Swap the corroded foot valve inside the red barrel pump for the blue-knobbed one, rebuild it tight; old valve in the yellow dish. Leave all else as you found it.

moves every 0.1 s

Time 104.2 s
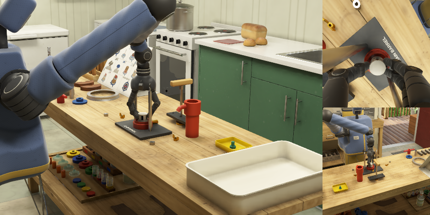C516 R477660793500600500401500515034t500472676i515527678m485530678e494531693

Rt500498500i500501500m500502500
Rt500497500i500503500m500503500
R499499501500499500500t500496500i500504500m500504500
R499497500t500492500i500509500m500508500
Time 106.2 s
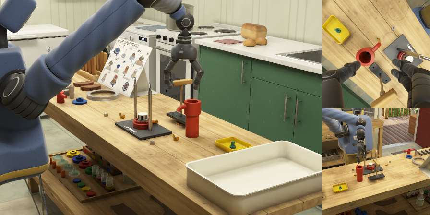C516 R522624777500600500403499523084t500446677i515552678m485552678e484518674

R530526489
R519519492499501499500
R508509497
hold
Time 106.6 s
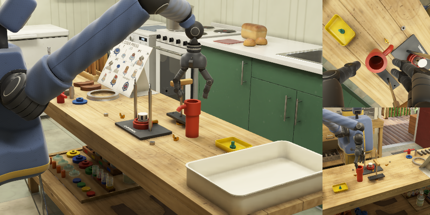C516 R530631774500600500403500524084t500446677i515552678m485552678e488523674

R498500500
hold
R499501500
R498508501
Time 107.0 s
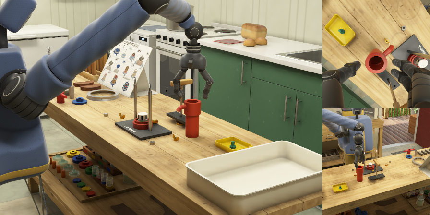C516 R530632774500600500403500524084t500446677i515552678m485552678e488523673

R497517502501501500500
R498527502e511515500
R499533501500500500500
R499537500
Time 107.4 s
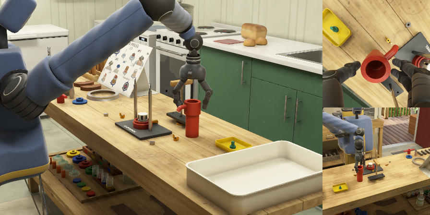C516 R530645775500600500403500525084t500446677i515552678m485552678e492528674

R498536500
R498529500e516524498
R499520500e517526496
R499510500e511518496
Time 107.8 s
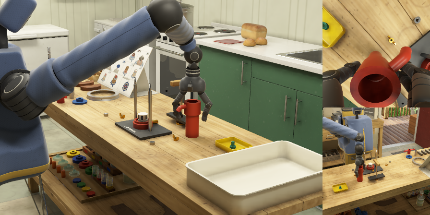C516 R530657774500600500403500525084t500446677i515552678m485552678e499538674

Re505508499
hold
hold
Rt500504500i500496500m500496500
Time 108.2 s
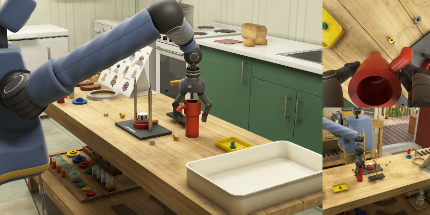C516 R530657774500600500403500525084t500446677i515552678m485552678e499539673

Rt500505500i500495500m500495500
Rt500505500m500495500
Rt500505500i500495500m500495500
Rt500505500i500495500m500495500
Rt500505500i500495500m500495500
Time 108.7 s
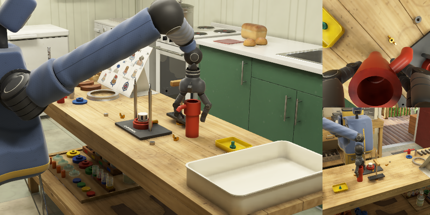C516 R530657774500600500403500525070t500453677i515546678m485546678e499539673

Rt500505500i500495500m500495500
Rt500505500i500495500m500495500
Rt500505500i500495500m500495500
Rt500501500i500495500m500495500
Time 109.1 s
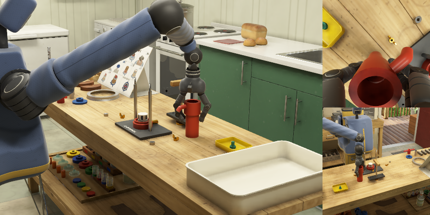C516 R530657774500600500403500525059t500458677i515540678m485540678e499539673

Rt500499500i500495500m500495500
Rt500499500i500495500m500495500
Ri500494500m500495500
Ri500494500m500495500
Ri500494500m500495500
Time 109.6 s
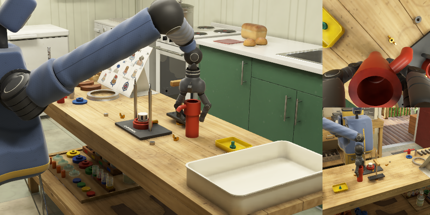C516 R530657774500600500403500525054t500457677i515532678m485533678e499539673

Ri500494500m500499500
Rt500507499i500495499m500496499
Rt500520496i500487496m500487496
Rt500531491i500478492m500478493
Rt500533489i500476491m500476492
R498497501t500533489i500475491m500474492
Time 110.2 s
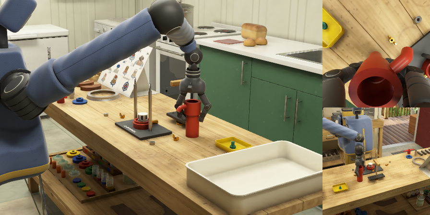C516 R530657774500600500403500525048t500460676i515530678m485531678e499539673

R498490501
R497480501
R495465502t500532490i500474491
R492453502
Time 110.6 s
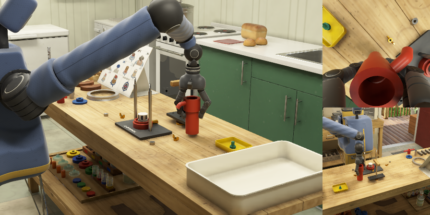C516 R529651775500600500403500525048t500460676i515530678m485531678e498536672

R488442504e483475501
R483440507e481473504
R479443509e481474505
R476447509500499500500e476468508
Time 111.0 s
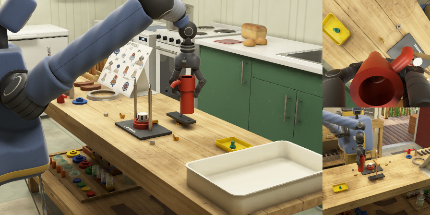C516 R524631776500600500403500525048t500461676i515530678m485531678e490525672

R474448510e470463509
R471449511e472468509
R467453512e477476509
R465456513e472472510
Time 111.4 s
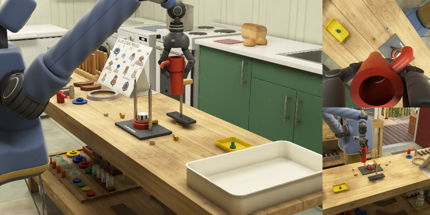C516 R510609781501600501403501524048t500461676i515530678m485531678e478511674

R462460514e468469511
R459464515500499500500e473475510
R458475515e484486509
R460487514e492494508
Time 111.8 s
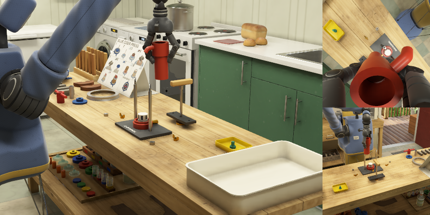C516 R493596787501600500403501523048t500461676i515530678m485531678e466501678

R465502513e501501507
R469515511500499501500e509507507
R475528509e516512507
R480538507e520517508
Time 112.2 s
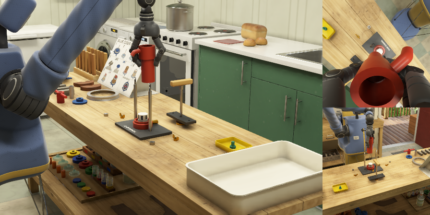C516 R480604791501600500403501522048t500461676i515530678m485531678e468503681

R485545506e524521508
R490548503e527525509
R494545501e530529508
R496539501e526527507
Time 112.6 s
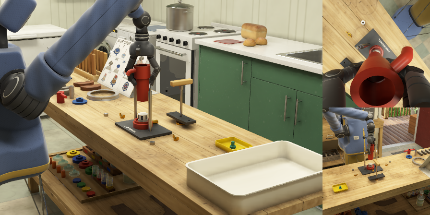C516 R476625793501600500403501522048t500461676i515530678m485532678e479512685

R497528500e517519505
R498517500e510512504
R498505500e505506501
Re502503500
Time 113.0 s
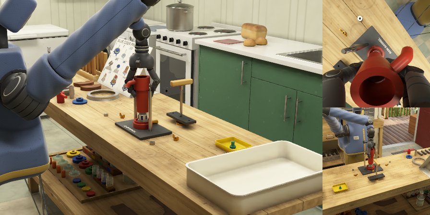C516 R476636793500600500403500522048t500461676i515530678m485532678e484518687

hold
hold
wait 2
R498501499
R498508497
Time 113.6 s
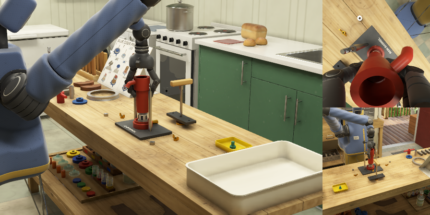C516 R476636793500600501402500522048t500461676i515530678m485532678e485519687

R498513498
R498513500e506508506
R498512501e506507506
R498509500e505507504
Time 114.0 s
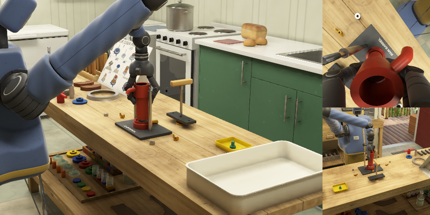C516 R475644793500600500402500522048t500461676i515530678m485532678e488522689

R499506499e504506503
R499503499e503505502
R499500500500500500500e502503502
Re501502501
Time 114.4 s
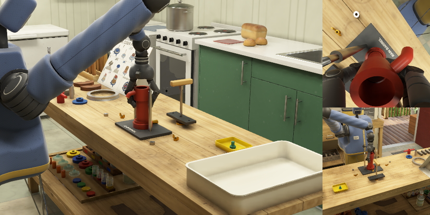C516 R476647792500600500402500522048t500461676i515530678m485532678e489524689

hold
hold
R498501500t500520495i500479495m500479495
Rt500506503i500497502m500496502
Rt500481507i500522505m500521505
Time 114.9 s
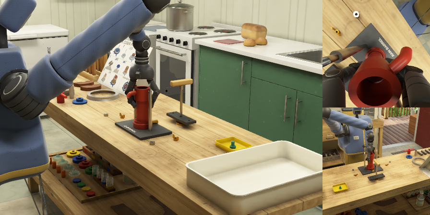C516 R476647792500600501402500522051t500458678i515530680m485531680e489524689

Rt500456502i500546503m500546503
Rt500455498i500555498m500549500
R499499501t500468495i500539496m500539496
Ri500522495m500522495
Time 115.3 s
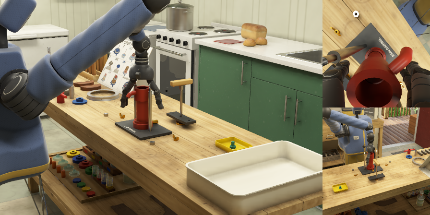C516 R475648793500600500402500522149t500413678i515585680m485583681e489524689

Rt500495498
Rt500496499
R499493500t500505499i500493499m500494499
R498482500t500511499i500489499m500489499
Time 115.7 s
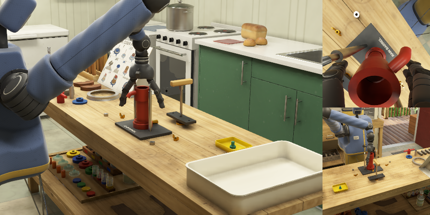C516 R476646792500600500402500522150t500413678i515585679m485585679e489524689

R498467500i500490499m500490499e487485493
R498453501t500509499i500490499m500490499e481478490
R501444502t500507500i500488500m500489500e478476490
R506441504t500507500i500488500m500488500e478476493
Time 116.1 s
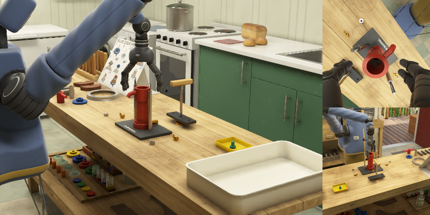C516 R476625793500600501402500522124t500425677i515571678m485571678e481515685

R514446508499503500500t500506500i500488500m500488500e480480501
R523454513499509500500t500506500i500488500m500488500e485486509
R533469518499517500500t500507500i500488500m500488500e493494518
R542485523500524500500t500508500i500488500m500488500e500501526
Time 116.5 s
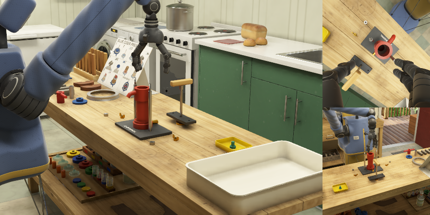C516 R488608799500600500408499539102t500433677i515557678m485557678e475508688

R547501525500528499500t500509500i500488500m500488500e499502532
R548512525500529499500t500509500i500488495m500488495e504508534
R546519523500529498500t500509500i500488490m500488490e514518533
R544526522500527498500t500510500i500487483m500487483e520525531
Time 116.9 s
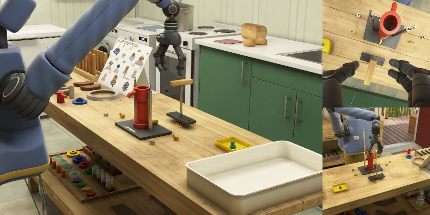C516 R509614810499600500433500574075t500443677i515541671m485541671e476512701

R537525519500521499500t500509500i500489487m500488487
R526520514500513499500t500511493i500496492m500496492
R514512508500507498500t500512488i500497497m500497497
Rt500512484i500497499m500497499
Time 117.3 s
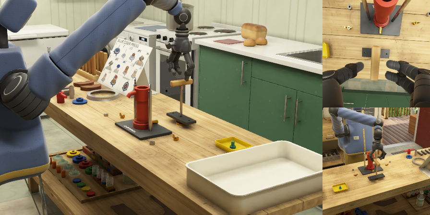C516 R519622815499600499447500585055t500456671i515533660m485533660e482519711

R499500500t500512488
Rt500509498i500496499m500496499
Rt500497504i500499500m500499500
Rt500499498
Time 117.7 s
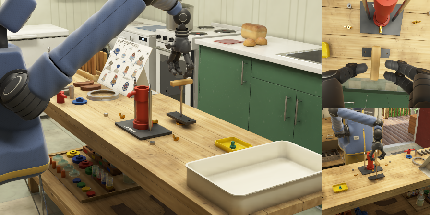C516 R519622815500600500447500585042t500465664i515529660m485530660e482520710

Rt500500496
R499500500t500504495
R499507500
R500516500
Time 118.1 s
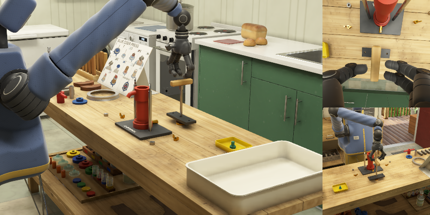C516 R519624815500600500447500585040t500468658i515530660m485530660e483520710

R500520500t500501500
R500519501
R498511501
hold
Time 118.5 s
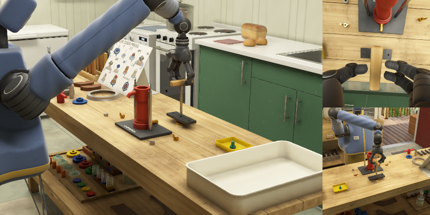C516 R519631815500600500447501585039t500468659i515530660m485530660e486525710

hold
hold
Rt500504500i500497500m500497500
Rt500505500i500495500m500495500
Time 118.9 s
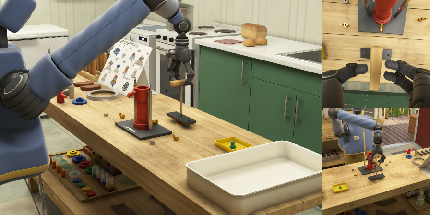C516 R519631815500600500447500585036t500470659i515529660m485529660e486525710

Rt500505500
Ri500495500m500495500
Rt500502500i500495500m500495500
Rt500502500i500495500m500495500
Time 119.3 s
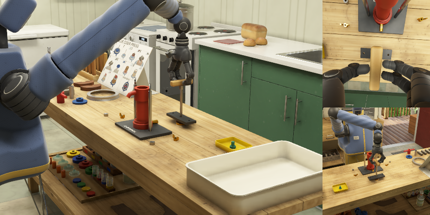C516 R519631815500600500447500585026t500474659i515522660m485523660e486525710

Rt500503500i500495500m500495500
Rt500499500i500495500m500495500
Rt500501499i500499500m500499500
Rt500508496i500495497m500495497
Rt500515493i500491495m500491495
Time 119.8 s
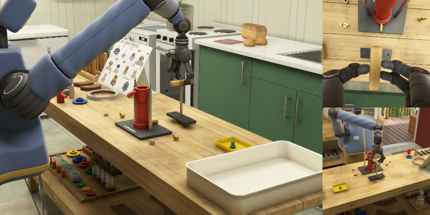C516 R519631815500600500447500585024t500474659i515520660m485520660e486525710

R499499500t500516491i500488493m500488493
Rt500517492i500486494m500486494
R498492500t500516492e497497501
R498484500e494493502
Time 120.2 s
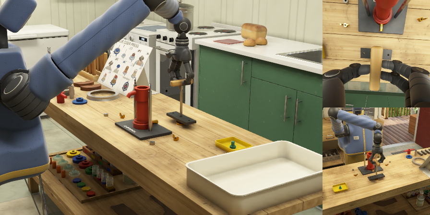C516 R519631815500600500447500585020t500477658i515519660m485519660e486524710

R498473500500500500500e491489502
R497461500e487486502
R493452498e483481501
R489448496e478477500
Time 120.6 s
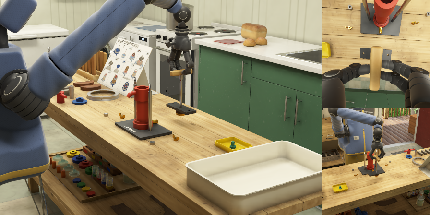C516 R518617814500600500447500585020t500477658i515519660m485519660e480517709

R485447494e468468500
R482449492e466468498
R477451491e471473494
R473455489e475478490
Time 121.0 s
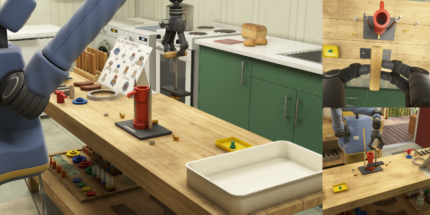C516 R511596811501600500447500585020t500477658i515519660m485519660e467504706

R469459486e471476487
R465462484e466474484
R461466483e470477481
R459470482e477483478
